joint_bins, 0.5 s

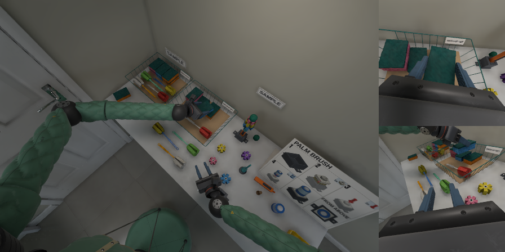R joints 67 58 -115 131 -38 -36 -79, 569 -100 153, 65 67 -35, 72 -70 0, 36. L joints 62 36 -87 96 23 -39 -123, 895 28 138, 70 -40 -59, -49 -87 1, 66. Torso joints 792. Base. Camera 400 -142 1040, 36 20 -91, 43 -90 -3

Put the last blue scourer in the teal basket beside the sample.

177 67 101 106 208 136 100 83 122 109 137 83 116 126 144 129 128 128 128 128
